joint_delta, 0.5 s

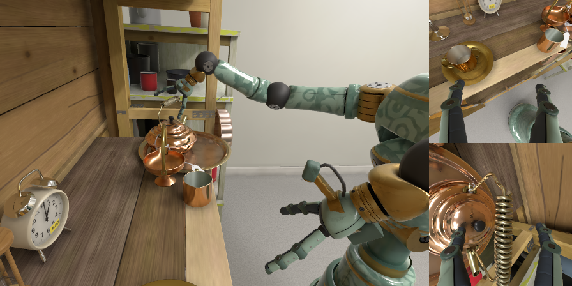R joints 82 39 -45 57 51 -74 25, 610 -320 150, 66 -5 -75, 71 -28 64, 83, tips 0 -49 97, 0 48 97. L joints 49 53 -18 116 -110 87 -81, 445 210 146, 60 -35 -72, -50 -87 0, 83, tips 0 50 97, 0 -49 97. Torso joints 400. Camera 564 417 369, -13 -90 -43, -99 12 6

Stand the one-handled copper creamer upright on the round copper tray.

R497517505539504478515500t500500500i500501500 L535398400517386489571500t500500500i500500500
